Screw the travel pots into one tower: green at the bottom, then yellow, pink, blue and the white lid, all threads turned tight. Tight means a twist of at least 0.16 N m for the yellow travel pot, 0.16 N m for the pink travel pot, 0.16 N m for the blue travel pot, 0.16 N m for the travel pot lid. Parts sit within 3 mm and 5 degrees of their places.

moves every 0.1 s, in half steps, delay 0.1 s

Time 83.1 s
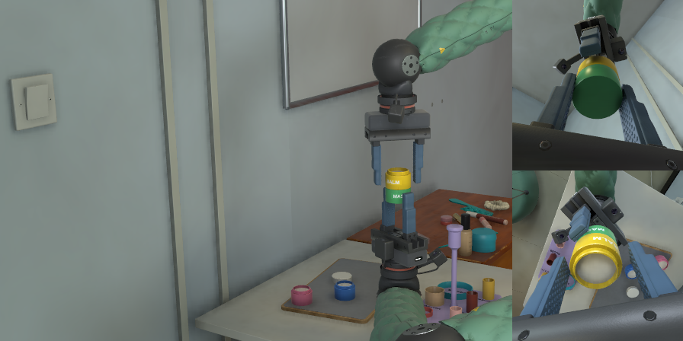C514 R561597618500600500400500495062e675509667 L562600618500400500450500587044e555626496

R501452505500480500500
R492442518500466500500
R475446539500452500500 L504496500500502500500
R454470568500440500500 L503496502500512500500
R437502588500434500500 L502498501499526502500
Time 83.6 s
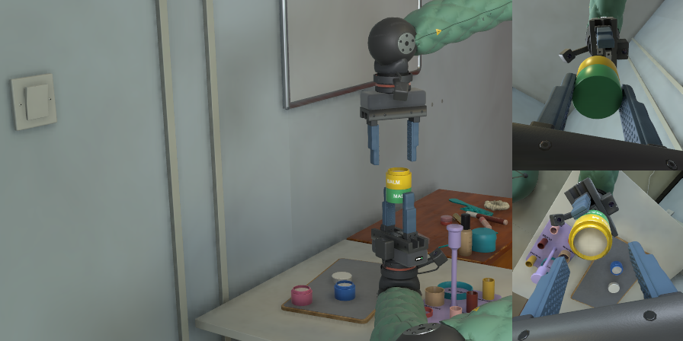C514 R558585623500600500406500467062e672513675 L562600617500400500451500587044e555626496

R427530601500432500500e430590552 L502498501499546502500
R426550603499432502500e429596547 L503496499500564500500
R430564596501432503500 L504494498500580500500
R434578594501430503500 L505494499500590500500e497494505
R441586586502430501500 L504496500500594500500
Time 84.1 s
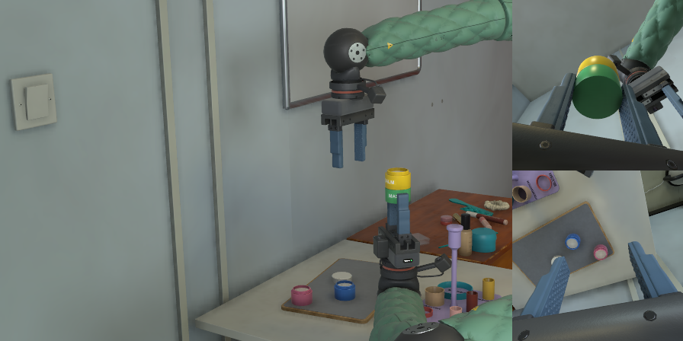C514 R540595646500600499437500423062e661530687 L562600618500400500494500600044e555626495

R444596581502432501500 L504496500500594500500
R449606572502432501500 L503496499500596500500
R454616563501430503500 L503496499500596500500e497496505
R462622554499430502500 L503496499500596500500
R469626545499430502500 L503494499502596501500
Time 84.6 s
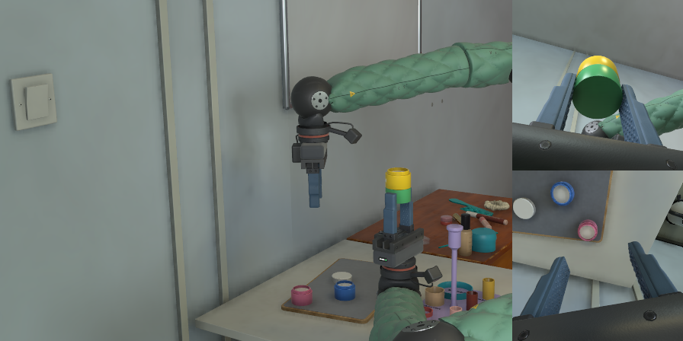C514 R524624667500600500499500400062e647560697 L562600618500400501576500565044e555624495

R477630535502430501500e456610500 L503496499500596500500e495498509
R483628525502434501500e465600493 L504496500500592500500
R492618514502440501500 L504496500500580500500
R499600506501452503500 L503496499500564500500
R501574503499466502500 L502496501500546500500
